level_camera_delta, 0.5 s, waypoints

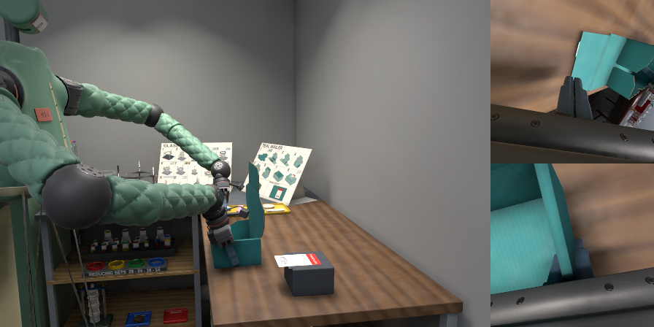R -41 479 1164, 34 94 5, 14 0 -99, 9. L -92 453 1593, 10 74 -66, 10 -67 -74, 1. Base. Camera 503, 0 15 99, 100 2 0

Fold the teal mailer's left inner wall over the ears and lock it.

R501498498510500502491 L501525487500501500505 B500500500
